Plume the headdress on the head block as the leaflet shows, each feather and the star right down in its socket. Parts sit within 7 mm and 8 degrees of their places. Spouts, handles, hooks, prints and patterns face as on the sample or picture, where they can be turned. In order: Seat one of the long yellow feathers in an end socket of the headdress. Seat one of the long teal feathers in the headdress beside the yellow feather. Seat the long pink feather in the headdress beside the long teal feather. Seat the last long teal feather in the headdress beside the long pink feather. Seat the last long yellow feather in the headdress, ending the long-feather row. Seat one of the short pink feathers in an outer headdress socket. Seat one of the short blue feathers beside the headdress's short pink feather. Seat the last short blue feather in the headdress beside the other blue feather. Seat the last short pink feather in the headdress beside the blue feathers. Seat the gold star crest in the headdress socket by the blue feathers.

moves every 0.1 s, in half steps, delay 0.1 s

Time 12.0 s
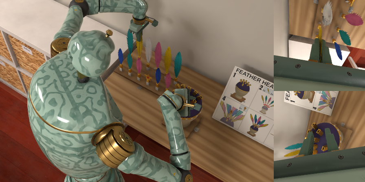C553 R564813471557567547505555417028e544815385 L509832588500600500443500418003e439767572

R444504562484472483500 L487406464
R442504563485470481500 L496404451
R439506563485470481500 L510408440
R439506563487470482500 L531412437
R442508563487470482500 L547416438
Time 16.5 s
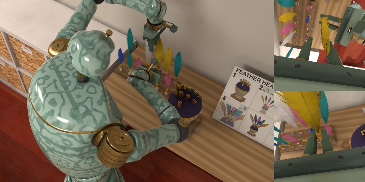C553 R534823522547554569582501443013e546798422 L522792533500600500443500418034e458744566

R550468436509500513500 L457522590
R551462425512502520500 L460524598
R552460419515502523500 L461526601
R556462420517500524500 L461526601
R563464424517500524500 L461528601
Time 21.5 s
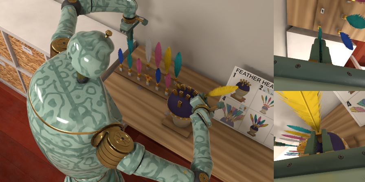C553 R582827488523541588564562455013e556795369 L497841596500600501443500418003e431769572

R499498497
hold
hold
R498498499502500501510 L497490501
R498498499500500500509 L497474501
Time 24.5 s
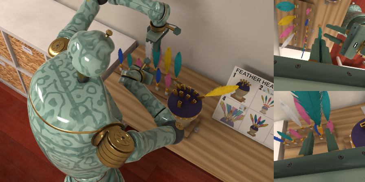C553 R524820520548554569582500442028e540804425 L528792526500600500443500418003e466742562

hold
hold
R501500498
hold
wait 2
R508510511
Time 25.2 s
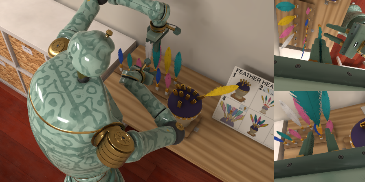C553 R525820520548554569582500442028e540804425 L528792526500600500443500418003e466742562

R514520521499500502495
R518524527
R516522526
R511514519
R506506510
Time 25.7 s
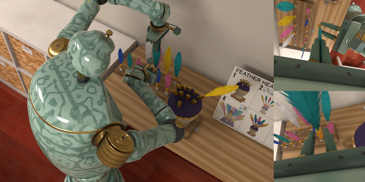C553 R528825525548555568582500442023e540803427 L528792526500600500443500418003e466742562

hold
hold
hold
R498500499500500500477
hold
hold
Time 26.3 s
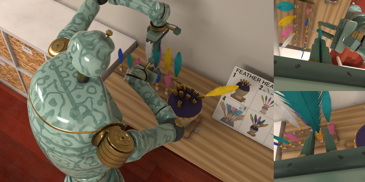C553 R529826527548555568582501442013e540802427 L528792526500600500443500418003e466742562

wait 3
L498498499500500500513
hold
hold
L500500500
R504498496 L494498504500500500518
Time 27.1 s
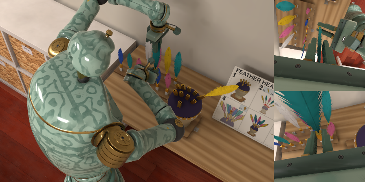C553 R529826527548555568582501442013e540802427 L528792526500600500443500418016e466742562

R513494491 L484496510
R525488481 L478500529
R535480471502500501500 L482510554
R545474455503500504500 L495522573
R551468438505500507500 L512532587
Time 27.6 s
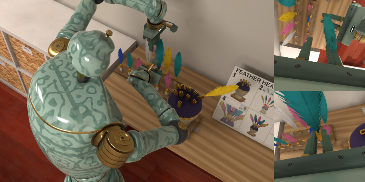C553 R535823522548555569582501443013e546801420 L524793534500600500443500418034e459745566

R553464426508500511500 L523540592
R551460420509500513500 L527542594
R553460421509500513500 L526546591501500498500
R558464424511502514500 L527550589
R567472429511502514500 L524562581
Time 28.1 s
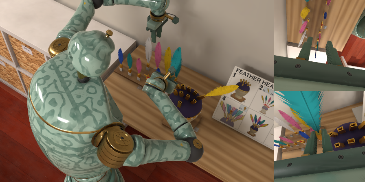C553 R549814502542554573581514443013e557796395 L530804559500600499443499418034e459755567

R577478436511500514500 L520574566
R578490443509500513500 L512586542
R572504446509500513500 L506590519
R557516457508500511500 L503578504
R542518470505500507500 L501558498
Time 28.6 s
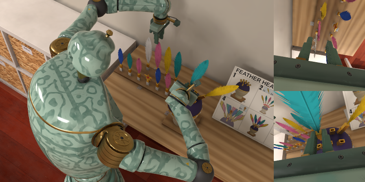C553 R568811487535552578578529445013e559790372 L533825571499600500443499418034e462766566

R524512483503502504500 L501534498
hold
L499502497
R498500499500500500500
hold
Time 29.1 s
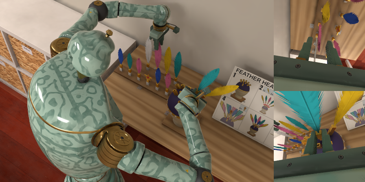C553 R572813484535552578577532445013e558790369 L534831571500600500443500418034e462769566

hold
R510502516 L500516500
R521504533 L502534501500500500482
R523506538 L502544501
R519506530 L501542503
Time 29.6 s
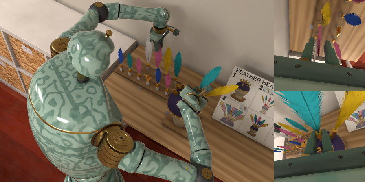C553 R576814489534552578577532445013e559790374 L534837571500600500443500418016e463772566

R507508517 L500528500
R499510506502498501500 L499514497500500500484
R495516502
R494520504500500500500
R492524507 L500502500
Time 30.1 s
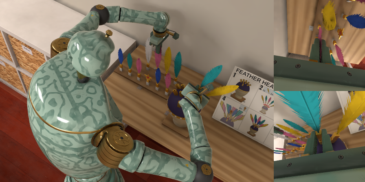C553 R576818492534551579577533446013e558792376 L534841571500600500443500418003e463774565

R490530506
R491534509
R493536510
R494528508
hold
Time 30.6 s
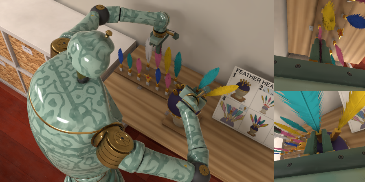C553 R575822493535550579577532446013e557796377 L534841571500600500443500418003e463774565

R496512503
R499500497
R497498496
hold
hold
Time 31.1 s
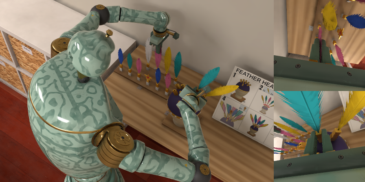C553 R575822493534551579577533445013e557795377 L534841571500600499443499418003e463774565

hold
R498498499500500500510 L497490501
R499498497500500500509 L497476501
L498454499
R497496496 L497436496
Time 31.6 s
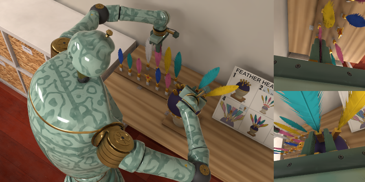C553 R575822493534551579577533445022e557795377 L534837571500600500443500418003e463771566

R495490488 L490420484
R487482478 L483410471
R469468469498500499500 L482404460
R452460471496500496506 L487402455e492444503
R433464500494500490500 L501402453e507440495
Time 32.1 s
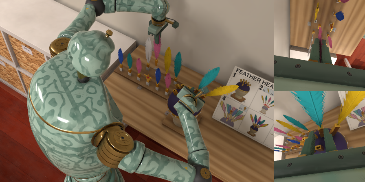C553 R571817488535552578577532445022e557794373 L531816565501600500443500418003e459763568

R420478534492500489500 L510404454
R416494556490500488500e494530593 L513410446
R418506562491498487500 L508420435
R419512562491500487500 L495446417
R421514563491500487500 L481472403
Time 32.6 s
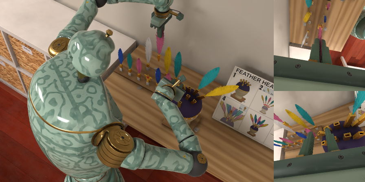C553 R548815500541554574580518443028e555799394 L533792547500600500443500418003e463746564

R422514566491500487500 L477492403
R425514565491500487500 L478500411
R429514561491500487500 L482504428
R435512554493500487500 L487502451
R450510542496500491500 L492502476
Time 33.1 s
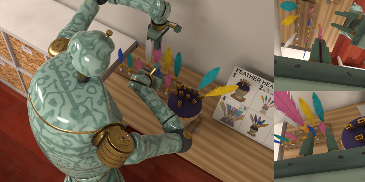C553 R530819516547554570581503442028e544804420 L528791527500600500443500418003e465742562

R465506529496500496500 L497500492500500500500
R482504513
hold
R498500499500498500500
hold
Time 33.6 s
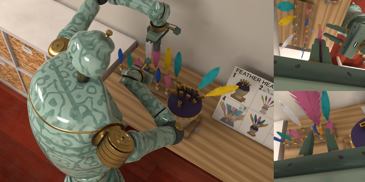C553 R525820520548555568582500442028e540804425 L528792526500600500443500418003e466742562

hold
R509510509
R515520519500500500495
R519524525
R517520524
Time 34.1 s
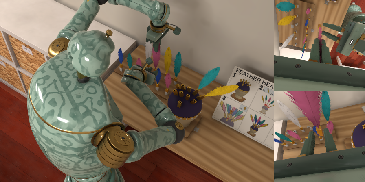C553 R527824524548555568582500442023e540803426 L528792526500600500443500418003e466742562

R512514517
R506508510
hold
hold
hold
R501498498500500500477
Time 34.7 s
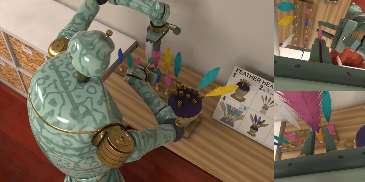C553 R529826527548555569582500443023e540802427 L528792526500600500443500418003e466742562

hold
L498500499
R498500499
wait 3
L498500499500500500513
hold
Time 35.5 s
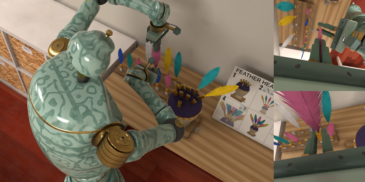C553 R529826526548555569582500443013e540802427 L528792526500600500443500418003e466742562

hold
hold
R504496496 L495498502500500500518
R512494490 L484496510
R522488482 L489500526
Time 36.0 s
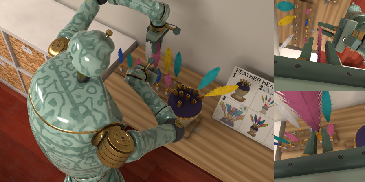C553 R530826526548555569582500443013e541802426 L527792527500600500443500418034e464742563

R533482474 L508510542
R545476460 L537524552
R548470444 L563536554
R547464429 L579540553
R544460421 L584542551
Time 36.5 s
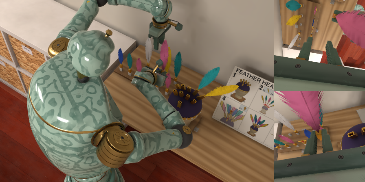C553 R540820516548555569582500443013e550799413 L535797539500600499443499418034e469748562

R547458420 L582544550
R553458426 L580550551
R560468434 L571562545
R564484445 L558576536
R557498457 L540586522
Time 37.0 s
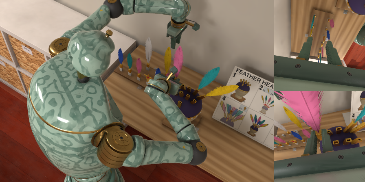C553 R554810497548555569582500443013e559793393 L555811552499600499443499418034e484760553

R542504470 L520588510
R525504481 L505578503
L500558500
R501500498500502500500 L498532499
L499514497
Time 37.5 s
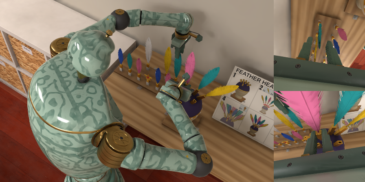C553 R562811491548555569582500443013e559791386 L558831554500600500443500418034e487769550

L500502500
hold
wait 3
R498498499 L498496499
hold
hold
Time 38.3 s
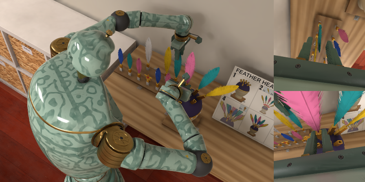C553 R562811491548555568582500442013e559791386 L558831554500600500443500418034e486769550

hold
R505502512 L499516497
R515504523 L499534497500500500482
R520506528 L501544498
R518504527 L500542500
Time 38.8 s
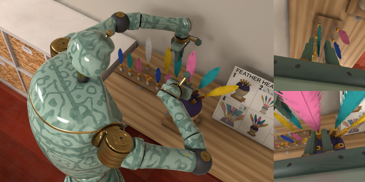C553 R564812495548555568582500442013e559791389 L558837554500600500443500418016e487773549

R514504521 L499530497
R510504516501500498500 L499514497501500498484
R504508509
R501514503 L500502500500500500500
R500518500
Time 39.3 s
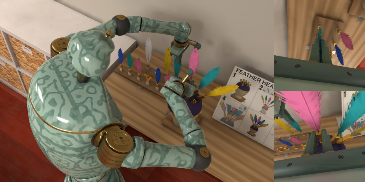C553 R567814499549554568581500442013e559792392 L558841553500600500443500418003e487775549

R500522500
R500524500 L498502499
R500530500
R501540503
R502540505
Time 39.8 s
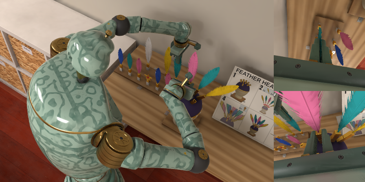C553 R567820498549553569581500442013e558795391 L558841553500600500443500418003e487775549

R502530505
hold
R499512502 L501502503
R498500499
R498498499
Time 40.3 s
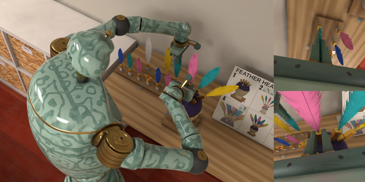C553 R567821499549553569581500442013e558796391 L558841553500600500443500418003e487775549

hold
hold
R498498499500500500510 L499492502
R496498498500500500509 L499478502
L498456499
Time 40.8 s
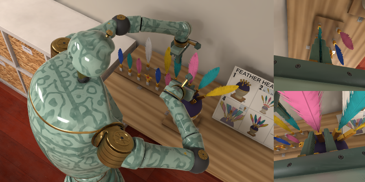C553 R567821499549554568581500442022e558795391 L558839554500600500443500418003e487774549

R497496496 L496438496
R491488487 L488422487e487454518
R479480479 L482412478e483446521
R454474481 L472408470e478444522
R429474498500500500506 L467406468
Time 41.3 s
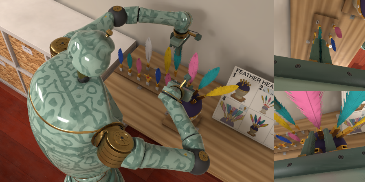C553 R562817495549554568581500442022e558795389 L555820549501600500443501418003e483762554

R413488530 L467402477
R410504558 L468402484
R409514571 L462406481
R410514571500498500500 L454414472
R412512568 L440440454
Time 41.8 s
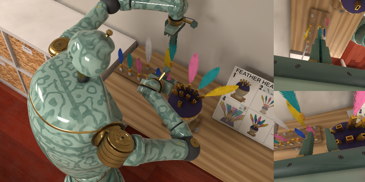C553 R539818509549554568582500442028e550802411 L546795543501600500443501418003e475748558

R419512562 L430468438
R435510550 L429490436
R455506536 L435498438
R476502517 L451502451
L467502463
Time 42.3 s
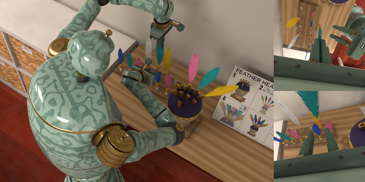C553 R525820521548554569582500442028e539805425 L530791529501600500443501418003e466743562

L483500480
hold
hold
hold
hold
R509510509
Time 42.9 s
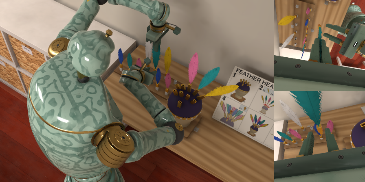C553 R525820520548554569582500443028e540805425 L528791526500600500443500418003e466742562

R514520521500500500495
R518524527
R517522524
R512514517
R507506508
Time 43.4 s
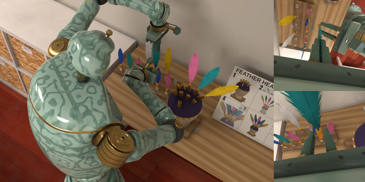C553 R529825526548554569582500442023e539803427 L528791526500600500443500418003e466742562

R501502503
hold
hold
R500498500500500500477
hold
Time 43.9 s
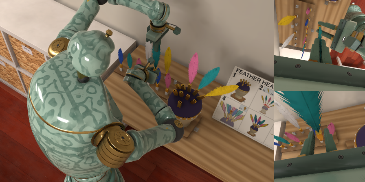C553 R529826527548554569582500443023e539803427 L528791526500600500443500418003e466742562

hold
hold
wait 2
L498500499500500500513
hold
hold
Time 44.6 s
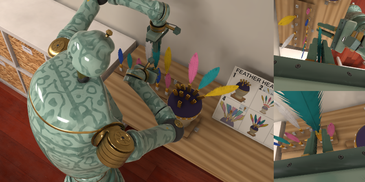C553 R529826527548554569582500443013e540803427 L528791526501600500443500418016e465742562

hold
R504498496 L495498502500500500518
R513494488 L484496510
R528486476 L483500525
R542478465499500497500 L493510546
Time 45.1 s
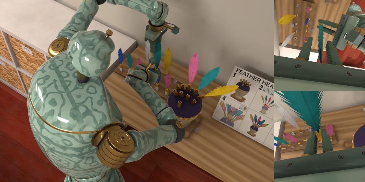C553 R532824524548554569582500443013e542802424 L526791529501600500443500418034e463743564

R554474446494502490500 L515524564
R558468429486502479500 L537534573
R557466417479500474500 L552542575
R556466416479500471500 L557544573
R545472429481502475500 L558548572
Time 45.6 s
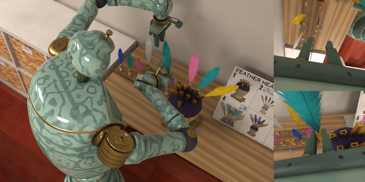C553 R546816506557553562580479444013e552797411 L535800547500600499443499418034e465751564

R533478447485502481500 L556554571
R521486468490500488500 L547564562
R509494487496500494500 L538576550
L527584531
L513588513
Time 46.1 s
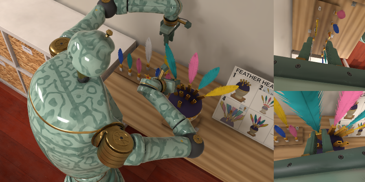C553 R551813499563551558577467445013e555795406 L546819562499600499443499418034e474763560

L504576502
L501556498
L499532497
hold
hold
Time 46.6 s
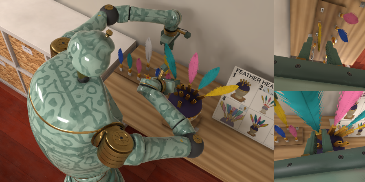C553 R551813499563551558577467445013e555795406 L546832562500600500443500418034e474769560

hold
R511502514 L502516501
R523506530 L502534501500500500482
R528506534 L502544501
R522506527 L500540500
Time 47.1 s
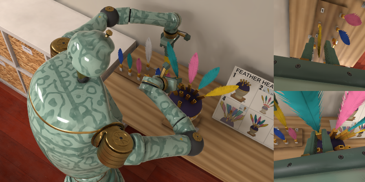C553 R554814503563551558577467445013e555794408 L546836562500600500443500418016e475771559

R514508512 L498526499
R506512501 L499514497500500500484
R504516496
R504520496
R508524497
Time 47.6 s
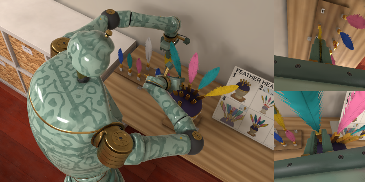C553 R558818505563551558577467445013e555793408 L546841562500600500443500418003e475775558

R509530496
R510534494
R512536495
R510528498
hold
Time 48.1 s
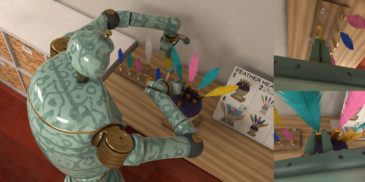C553 R559822504563550559577467445013e555795406 L546841562500600500443500418003e475775558

R503510499
R498500499
R496496498
hold
hold
